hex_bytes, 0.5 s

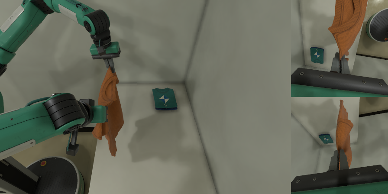R -143 471 344, 13 81 57, -99 14 3, 4. L -135 469 595, 15 99 -4, -99 15 2, 3. Base. Camera 1018, 3 73 68, 100 -4 0

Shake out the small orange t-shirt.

9748CD9E5800800800F117F88E1A66800800800FFF800800800
